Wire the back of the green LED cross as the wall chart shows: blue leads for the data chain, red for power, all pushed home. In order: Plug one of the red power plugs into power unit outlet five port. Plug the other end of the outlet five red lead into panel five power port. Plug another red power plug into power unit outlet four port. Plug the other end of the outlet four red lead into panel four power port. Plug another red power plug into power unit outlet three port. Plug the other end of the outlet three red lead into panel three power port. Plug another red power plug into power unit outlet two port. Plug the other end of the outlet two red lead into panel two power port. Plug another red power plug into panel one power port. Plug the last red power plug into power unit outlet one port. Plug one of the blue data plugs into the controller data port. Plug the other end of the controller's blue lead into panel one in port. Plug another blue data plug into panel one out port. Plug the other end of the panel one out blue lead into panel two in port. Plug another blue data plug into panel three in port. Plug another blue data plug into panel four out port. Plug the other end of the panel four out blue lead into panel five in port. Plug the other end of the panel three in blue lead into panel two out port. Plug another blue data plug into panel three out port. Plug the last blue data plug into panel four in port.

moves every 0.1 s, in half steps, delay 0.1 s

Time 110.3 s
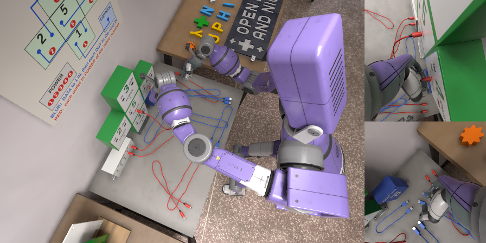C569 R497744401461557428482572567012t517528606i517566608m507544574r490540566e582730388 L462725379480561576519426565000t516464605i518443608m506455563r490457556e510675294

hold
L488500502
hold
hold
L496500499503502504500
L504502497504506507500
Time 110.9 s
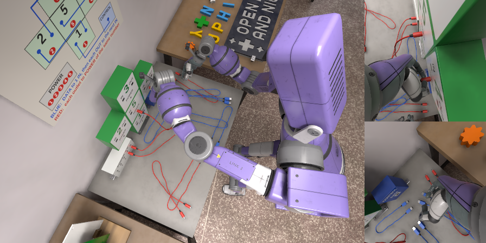C569 R497744401461557428482572567012t517528606i517566608m507544574r490540566e582730388 L462725379480562575517426565000t516464605i518443608m506455563r490457556e511675295

L504502497
L502500498500504502500t503480487
hold
L502500498500500500500t502483490i504517489
Lt501486492i503514491
Lt501489494i502511494m500499499r500499499
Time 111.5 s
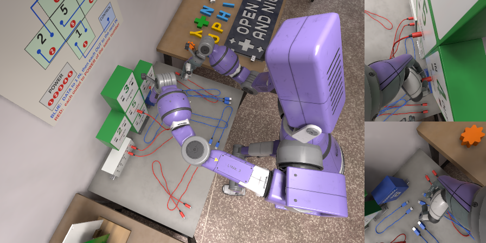C569 R497744401461557427482572566012t517528606i517566608m507544574r490540566e582730388 L463725379480561577521426564000t517465606i518444608m506455563r490457556e509676292

Lt501491495i502509495
Lt500497499i500503499m500501500r500501500
Lt500501500i500499500m500501501r500501501
Lt500501500
Lt500502499i500498499
Lt500502500i500498500
Lt500506501i499493499m500500502r500500501
Lt500507501i499492499m500501506r500501505
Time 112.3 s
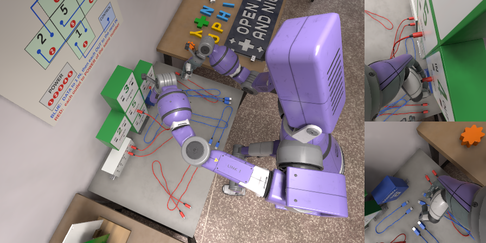C569 R497744401461557427482572566012t517528606i517566608m507544574r490540566e582730388 L463725379480561577521426564005t517468606i518440608m506455563r490457556e509676291

Lt500503500i499494500m500502507r500503506
Li500498500m500501507r500502507
L500498498m500500505r500501505
L506492489500502500500m500499504
L514482477r500500502
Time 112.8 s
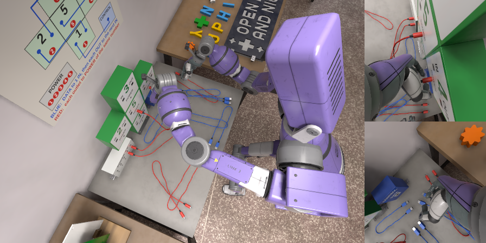C569 R497744401461557427482572566012t517528606i517566608m507544574r490540566e582730388 L463725379480561577521426564012t517472607i518434608m506457572r490460564e509676291

L530476465500502500500e477490447
L545474460500504498500e478496439
L567476460500504498500e493546446
L582476463e518598466
L586476462500502500500e531610483
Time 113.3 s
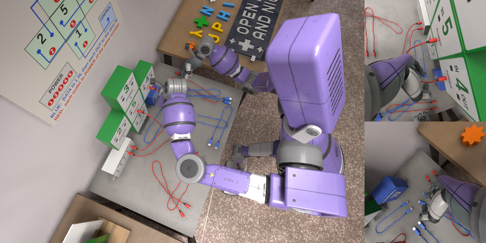C569 R497744401461557427482572566012t517528606i517566608m507544574r490540566e582730388 L475719369483561578523426563012t517472607i518434608m506456574r490460566e505678278

R502500500 L580480463500504500500e535592491
R505500495502496500500 L565490468498516498500e522554487
R508498490502492502500 L548498476493532497500
R512498487504490501500 L527508482491548496500
R513496485504488501500 L515512485489558494500
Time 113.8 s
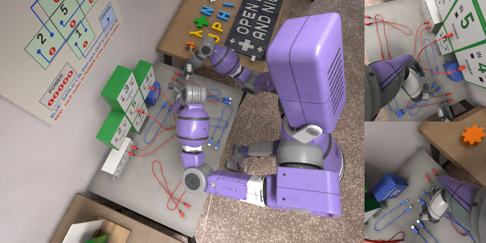C569 R498744400463557427479572567012t517528606i517566608m507544574r490540566e583730388 L493715361496563578532427561012t517472607i518434608m506456574r490460566e510697273

R515496483504488501500 L510514488489562496500e483474475
R515498483502488502500 L508514488487564496500e477462476
R515498485503488504500 L507514486487562498500e483466487
R515498485505486503500 L507516486487562498500e491478496
R513496485504486501500 L510514490488560500500e495482503
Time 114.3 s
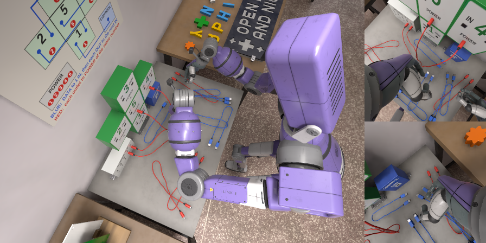C569 R502743396470560426470568567012t517528606i517566608m507544574r490540566e587731388 L497719357537570560560432542012t517472607i518434608m506456574r490460566e506691268

R515498485504488501500e519496513 L510516490488560502500
R515496485505488503500e526494517 L508514490489560504500
R515496485503488504500e526492517 L508516488487562505500
R513496483503488504500 L510514488487562507500
R515498485502488502500 L510514488489562506500
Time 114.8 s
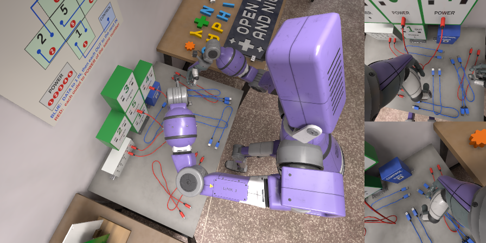C569 R506743391477562425461565565012t517528606i517566608m507544574r490540566e592730391 L500724353559577524577437511012t517472607i518434608m506456574r490460566e505686270

R515498485502486502500 L510514490491560508500
R515498485505486503500 L510516490489560508500
R515498483505488503500 L510516490490560510500
R515496483503488504500 L511514492492560510500
R515496485503488504500 L510514490494560511500
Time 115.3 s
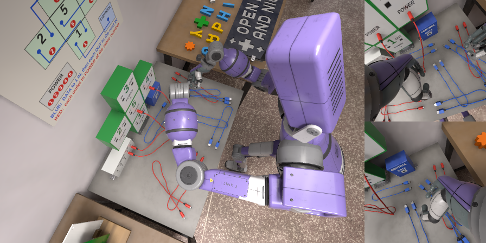C569 R511742387484564425452562563012t517528606i517566608m507544574r490540566e596729391 L503728348555582484577442473012t517472607i518434608m506456574r490460566e505683274

R515496485503488504500 L510514490494560511500
R513496485503488504500 L512516489495558513500e496488501
R513498485503486504500 L512516489495558513500
R515498485503486504500 L510514490496558513500
R515496483503488504500 L510514490498558513500
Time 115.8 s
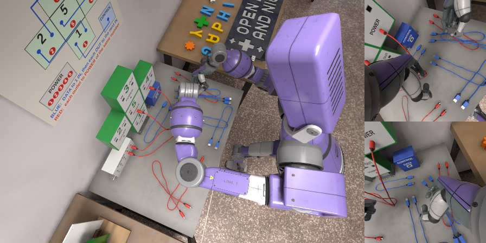C569 R515741383491566425443558558012t517528606i517566608m507544574r490540566e599730391 L505732344529585456559448438012t517472607i518434608m506456574r490460566e505681275

R515496483503488504500 L512514489501558514500
R515498483503488504500 L514516489501558514500
R513496485503488504500 L512516489503558514500
R513496485503488504500 L512516489503558514500
R515498485503486504500 L512514487505556513500
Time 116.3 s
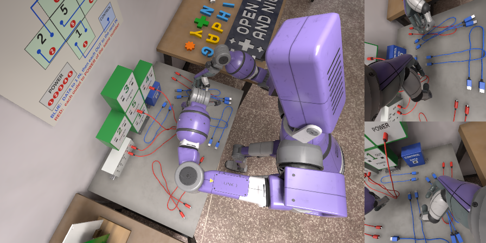C569 R519740379497568427435555553012t517528606i517566608m507544574r490540566e603729391 L506736342492587451525454415012t517472607i518434608m506456574r490460566e504681271

R515498483503486504500 L514514487507558513500
R515496483503488504500 L514516487506558511500
R515496483501488504500 L512516487508558511500
R515498485501488504500 L512516487510556510500
R515498485503488504500 L514516487510556510500
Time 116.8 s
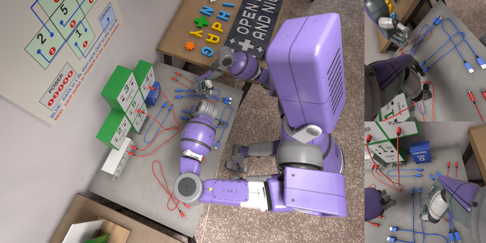C569 R523740374503569428428551547012t517528606i517566608m507544574r490540566e606729391 L508740339460586470483460410012t517472607i518434608m506456574r490460566e503682263

R515498483503486504500 L512516487510558510500
R515496483501486504500 L512516487512558508500
R513496485501488504500 L512514487513554505500
R514498487501490504500 L510514488513550504500
R510498488501490504500 L508512490511540504500
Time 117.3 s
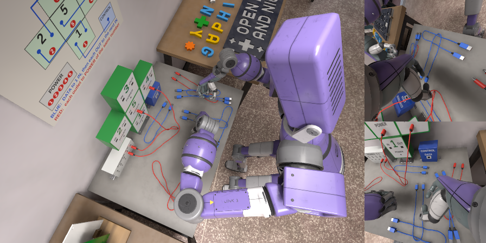C569 R527739370508571430421547539012t517528606i517566608m507544574r490540566e609729391 L511744337446584504443466425012t517472607i518434608m506456574r490460566e504683250

R507498493500494502500 L505508493507526503500
L502504498502514502500
L500500500
R500500500
hold
hold
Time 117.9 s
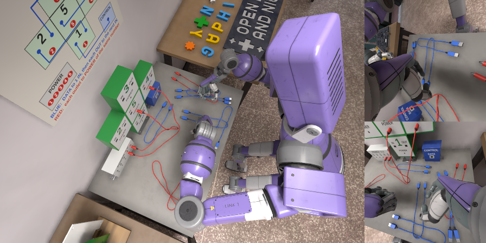C569 R528739369510571431419546536012t517528606i517566608m507544574r490540566e610729391 L512745337446583516431468435012t517472607i518434608m506456574r490460566e504683244

hold
L500500498
R500500498
L500500498
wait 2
B500500501
B503500509
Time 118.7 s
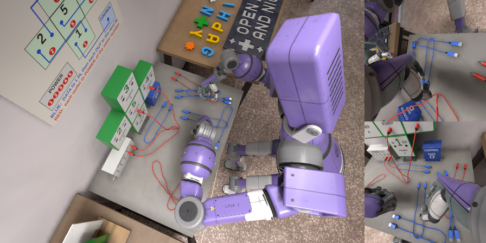C569 R528739369510571431419546536012t517528606i517566608m507544574r490540566e610729391 L512745336446583516431468435012t517472607i518434608m506456574r490460566e504683244

B507501523
B512502540
B517503554
B520503564
B521504571
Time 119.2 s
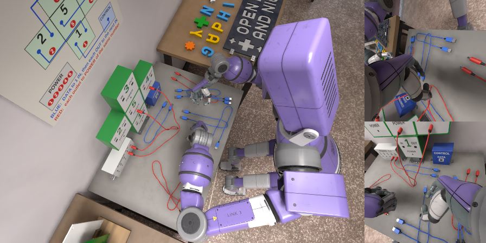C569 R517739361517571432416546528012t517528606i517566608m507544574r490540566e596729391 L504745327445583510439468428012t517472607i518434608m506456574r490460566e506683234

B521504572
B520504568
B518503559
B514502545
B509501531
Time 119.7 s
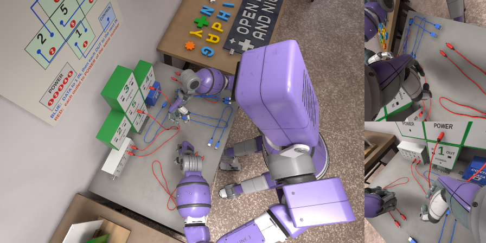C569 R495739337533571438412547506012t517528606i517566608m507544574r490540566e564729386 L490745301444583497458468415012t517472607i518434608m506456574r490460566e515683212

B504501515
hold
hold
hold
hold
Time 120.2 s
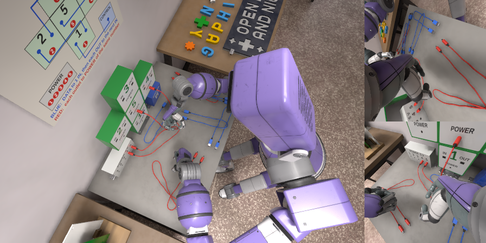C569 R491739332537571440411546501012t517528606i517566608m507544574r490540566e557729384 L488745295444583494463468413012t517472607i518434608m506456574r490460566e518683208

hold
hold
hold
R507504484501490504500 L500508480500502488500
R513510465502478508500 L500516457497506476500
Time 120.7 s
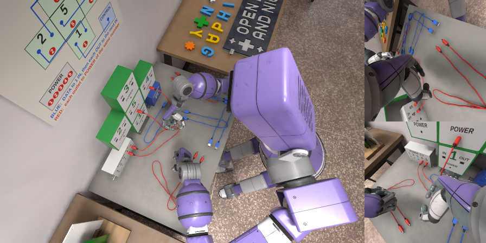C569 R491739331537572440411546501012t517528606i517566608m507544574r490540566e557729384 L489745295445583494462468413012t517472607i518434608m506456574r490460566e518683208

R520516447500468512500 L497522433497510464500
R526518438499462515500 L496526421495512456500
R527520433499460515500 L497526417492514453500
R529520431497458515500 L497528417488516451500
R529520431495458515500 L499530416486518452500
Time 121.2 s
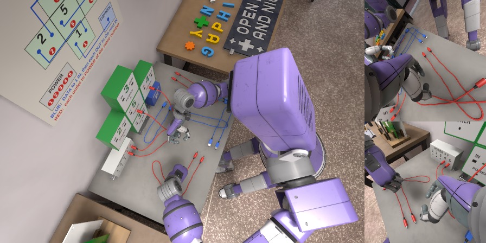C569 R497744317545576454411536472012t517528606i517566608m507544574r490540566e556730382 L489752276477597493444481419012t517472607i518434608m506456574r490460566e521679202

R529520431495458515500 L499530416484518452500
R527520431493458516500e486514472 L499530416482520453500
R529520431493458514500e485514468 L499530416478522453500
R527520433493460514500 L500530418477524456500
R524518438492462512500 L499526425476522460500
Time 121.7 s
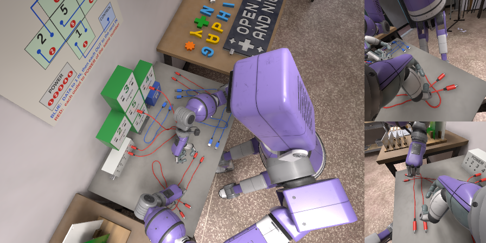C569 R505749299550581468425522438012t517528606i517566608m507544574r490540566e552733376 L490760254516597479426498433012t517472607i518434608m506456574r490460566e517684210

R519514453491472508500 L501520445480518469500
R512508471495482505500 L501512463486512480500
R507504486496492503500 L500506482490508492500
hold
hold
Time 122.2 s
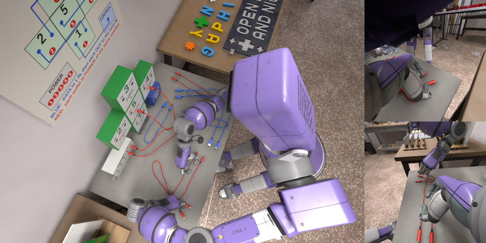C569 R509752290550582474437515424012t517528606i517566608m507544574r490540566e549734371 L491763243531589466419506441012t517472607i518434608m506456574r490460566e512689222

hold
L506518499500502500500
L514534497500504498500
L516542497498506498500
L513538495498506500500e503514514
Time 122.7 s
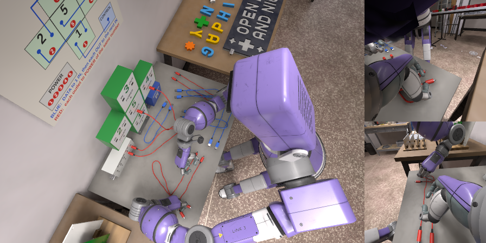C569 R509752290550582474437514424012t517528606i517566608m507544574r490540566e549734371 L493768242531588465418506443012t517472607i518434608m506456574r490460566e513691224

L509532492e500510512
L502524489500502500500e502510510
L496516493
L493508493
hold
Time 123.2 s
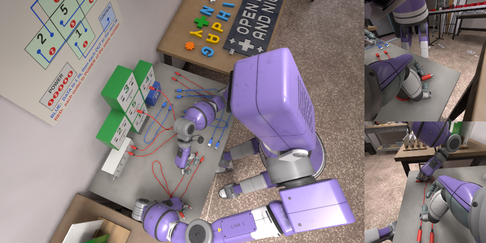C569 R509752290550582474437514424012t517528606i517566608m507544574r490540566e549734371 L494774241530588463417505445010t518470605i518434608m506456574r490460566e513695227

L497504496
Lt498504502
Lt498505502
Lt498506503r500500501
Lt498502502i500503500
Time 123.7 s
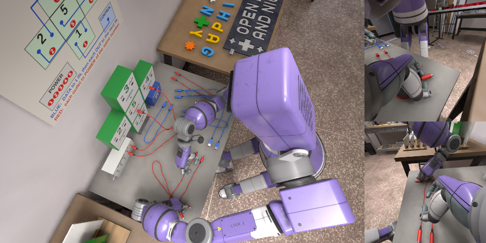C569 R509752290550582474437514424012t517528606i517566608m507544574r490540566e549734371 L493774240530588463417505445010t519469605i518434608m506456574r490460566e513695228

Lt499499502i500505500
Lt499498501
Lt499498501i501505500
Lt499498501i501505500
Lt499498501i501505500
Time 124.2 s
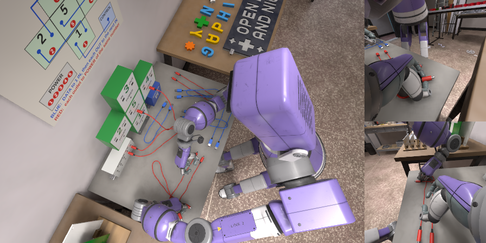C569 R509752290550582474437514424012t517528606i517566608m507544574r490540566e549734371 L493774240529588463417505445005t519467605i518439608m506456574r490460567e513695228

Lt499498501i500505500
Lt499500500i500502499r500500499
Lt500496499i501506497m500500498r500500497
Lt500492497i502509495m500500497
Lt500491497m500500497r500500497
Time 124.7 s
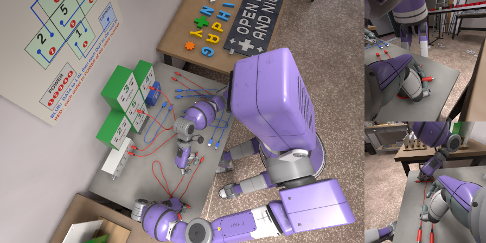C569 R509752290550582474437514424012t517528606i517566608m507544574r490540566e549734371 L493774240529588463417505445002t519466605i519443608m506456573r490460565e513695228

Lm500500497r500500497
L502500500i501508496m500500497r500500497
L503486504m500500497r500500497
R500500498 L504468509500500502500m500500497r500500497
R496502491500498502500 L495450513503500505500t500493497i501507497m500500497
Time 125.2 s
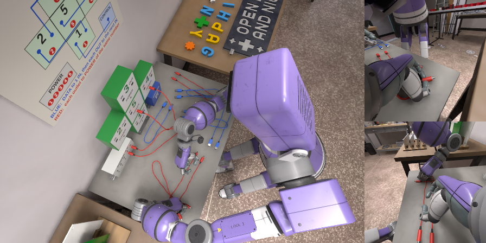C569 R509752290550582474437514424012t517528606i517566608m507544574r490540566e549734371 L493772241529588463416505445001t518466606i519444608m506456568r490460560e513694227

R494506479500496502500 L480444514506498511500t500494497i501506497m500500497r500499497
R485512458499494504500 L451448512511496522500i501505497m500500497
R479518437495490505500 L424456507515498534500t500495498e494456481
R474524422495488507500 L405462503519498543500t500496498i501504498m500499498r500498499e493456483
R472526414494488509500 L396466503520500549500m500499500e497462484
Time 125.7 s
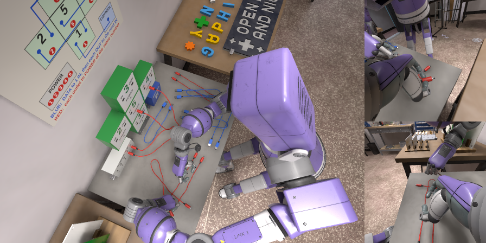C569 R505755280549583475441511420012t517528606i517566608m507544574r490540566e545736365 L481759244512595471417493444001t518466606i518443608m506456564r490459557e512684219

R472526412494488509500 L394466503519502551500i501505498e497470486
R473524416493488507500e447492451 L397466505518506549500t500495498i501506497e498476490
R473524418493488507500e434484464 L397468505516508548500t500494497i501507496m500500499e497482495
R474522424493490507500e433478471 L405472503515508544500t500493497i501508496e498488498
R479516439495492507500e446478476 L425476503511508536500t500492496i501508495
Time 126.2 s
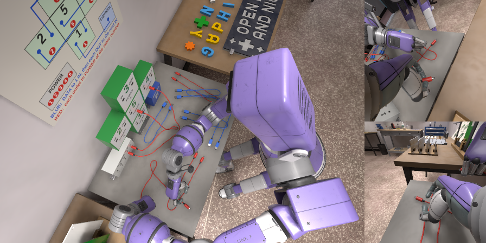C569 R498762258547585477450504413012t517528606i517566608m507544574r490540566e532735350 L452751245469594487424468444002t518466606i518443608m506455563r490457556e511677217

R486512460497494505500e460482486 L451484500507506525500i502508495
R493506483e481490496 L476492501502504512500t501491496
R497502495e494496501 L492498502501502504500t500494497i501506497
Lt500496498i500503498
Lm500500501
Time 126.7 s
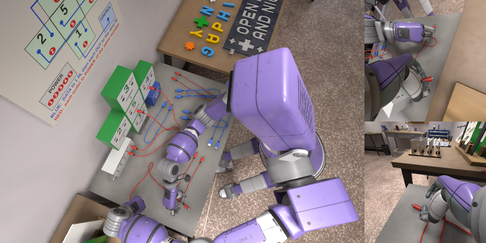C569 R495764250545586477453501411012t517528606i517566608m507544574r490540566e523731346 L442748246455589493427459445002t518466606i519444608m506455563r490457556e511675217

hold
Lr500500501
hold
hold
Le504514499
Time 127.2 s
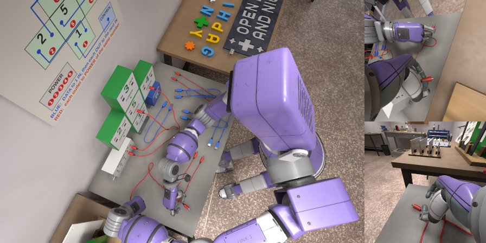C569 R495764250545586477453501412012t517528606i517566608m507544574r490540566e523731346 L443748246455589493427459445002t518466606i518443608m506455564r490457557e511676217

hold
Le506518499
hold
L500502500
hold
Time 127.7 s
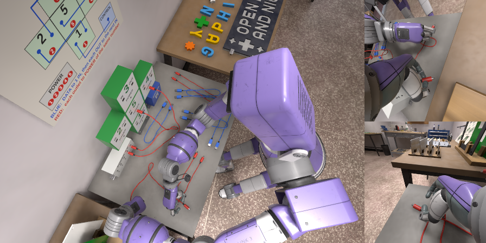C569 R495764250545586477453501412012t517528606i517566608m507544574r490540566e523731346 L443748246455589493427459445002t518466606i518443608m506455564r490457557e511679217

hold
R508516500498514500500
R518532500498526500500
R525540501500530500500
R520538498500526500500e544516514
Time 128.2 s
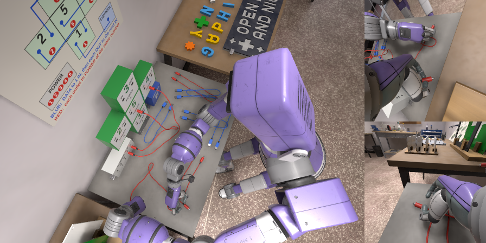C569 R498768250542586471443500418012t517528606i517566608m507544574r490540566e528733348 L442748246455589493427459445002t518466606i518443608m506455564r490457557e511679217

R515532495498516500500e521506512
R509526496e504500509
R504514497500502500500e498500502
hold
hold
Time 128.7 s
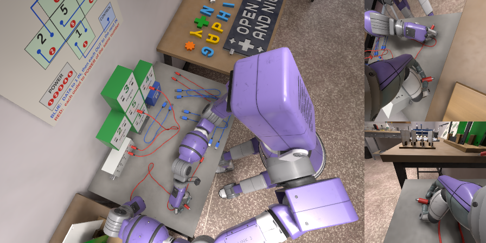C569 R500774249539586466435499424012t517528606i517566608m507544574r490540566e533735350 L443748246455589493427459445002t518466606i518443608m506455564r490457557e511679217

hold
Rt501504500i501495500
hold
Rt500504500i500495500
Ri500495500
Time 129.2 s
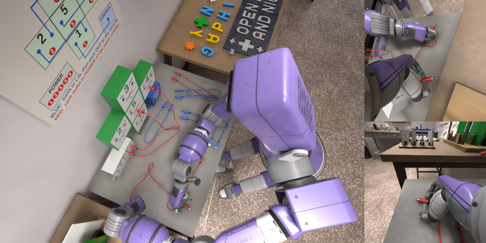C569 R500774249539586466435499424007t518531606i518562608m507544574r490540566e533735350 L443748246455589493427459445002t518466606i518443608m506455564r490457557e511679217

Rt499502500i500495500
Rt500502500i501495500
Rt500501500i500499500
Rt500502499i501497499r500500499
Rt500506497i501493496m500500497r500500497
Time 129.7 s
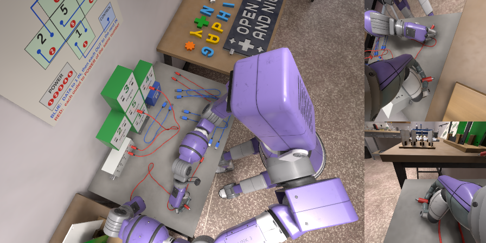C569 R500774249538586466435499424003t518533606i519558608m507544574r490540566e533735350 L443748246455589493427459445002t518466606i518443608m506455564r490457557e511679217

Rt500509496i501491495
Rm500500497r500500497
Rm500500497r500500497
R502496502m500500497
R502482502m500500497r500500497
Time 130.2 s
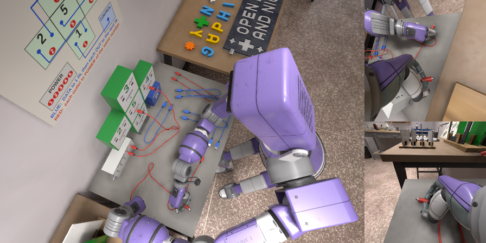C569 R500774249539586466435499424001t518534605i519557607m507544569r490540561e533735350 L443748246455589493427459445002t518466606i518443608m506455564r490457557e511679217

R500466500t500507497i501493497m500500497r500501497
R500456500502498500500t501504498i501495498m500500497
R500458500t501503499i501496499m500500497r500501498 L500500498
R500470500m500501498r500501499
R500482500t500503499
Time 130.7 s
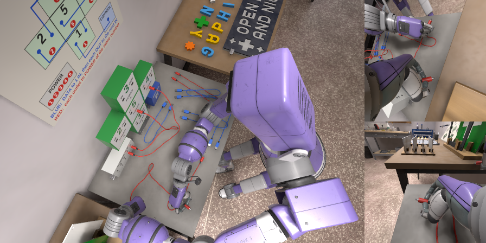C569 R501765249539586467436500424001t518534606i519557608m507544565r490542557e531734350 L442748246455589493427459445002t518466606i518443608m506455564r490457557e511679217

hold
hold
hold
R487486519497512505500 L502494502498486502500
R471472540494526509500 L505488505495468505500
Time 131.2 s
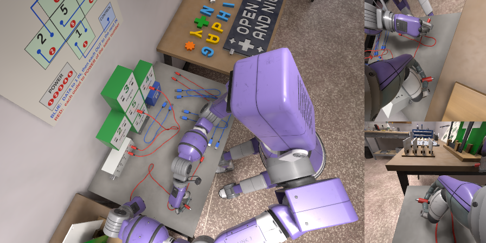C569 R500763250539586467435500424002t518534606i519557608m507545564r490542557e531734350 L442748246455589493428459444002t518466606i518443608m506455564r490457557e511679217

R459458561493538514500 L506484507489454506500
R453452573491544518500t501505498i501494497 L508482509487446505500t502496499i501504499m500500501
R449446580492548520500m500500499r500501499 L508480509487442505500t502496498
R447446580494550520500t501506497i501493496 L507480507486438503500e497474496
R448446578496552519500t501507497i501492496 L507480507488438502500t501495497i501506497m500500499e491472506
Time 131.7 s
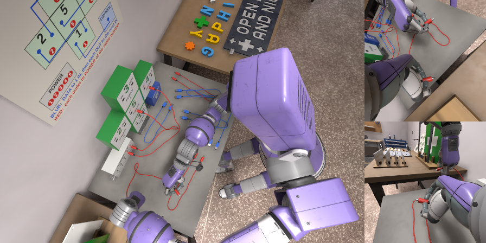C569 R488751267511587451413484453002t518534606i519557608m507545564r490543556e541736361 L444743246461585464460449424002t519466606i519443608m506455564r490457557e513676212

R448446578498552521500t501508496i501492495 L508480509488438500500t500494497r500500499
R446446578500552522500t501509496 L508480509485440499500t500493497i501507496
R446448578502552520500 L508482509485440497500t500494498i501506497m500500499
R448446576502550520500 L507480507487440495500t500496498i500504498
R446446578506552521500e509508474 L507480507487438495500
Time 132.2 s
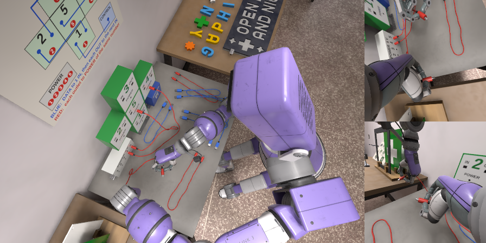C569 R472737287472584454406467497001t518534606i519556608m507545563r490543556e555738361 L447738247489578439505439421002t519466606i519443608m507455563r490457556e510670216

R448448576508552521500e485504485 L507480507487438495500m500500501r500500501
R450448573508552519500e464500493 L507482507488438492500t499496498i501505498
R459448568507550517500e461498488 L508484511493438487500
R471454557509548513500e456496486 L509490514499440486500
R488464539506542511500e460496484 L512496520503442485500
